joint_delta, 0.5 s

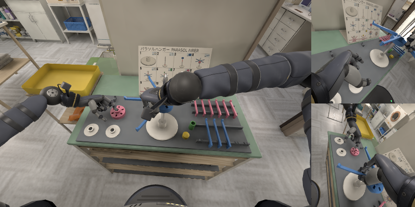R joints 98 30 -98 129 59 -63 65, 405 18 228, 0 2 -100, 72 69 1, 3, tips 15 34 125, 25 50 126, 7 54 125, -10 43 56, -22 42 51. L joints 33 63 -43 99 115 -57 7, 461 208 144, -44 -66 -60, -89 43 17, 38, tips 15 -10 124, 15 -83 126, 6 -44 74, -10 -40 66, -21 -39 60. Torso joints 722. Base. Head 0 51. Camera 126 0 628, 63 0 -78, 0 -100 0

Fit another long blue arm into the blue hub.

R502500502500505499498507t500496500i500505502m500504500r500500500l501500500 L500500500500500500500501t500500500i500500500m501500500r500499499l500500500 B500500500
